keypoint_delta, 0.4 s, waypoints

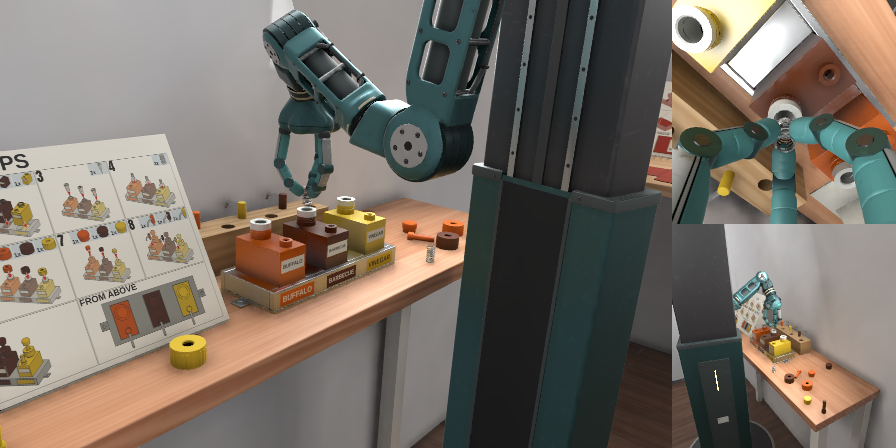R -35 248 981, 0 100 0, -40 0 -91, 10, tips 0 -12 152, 12 7 151, -12 7 151. Base. Camera 397, 1 30 95, 100 -4 0

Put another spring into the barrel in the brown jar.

R500516500496500491504500509t500509496i490497495m512494494 B500500500
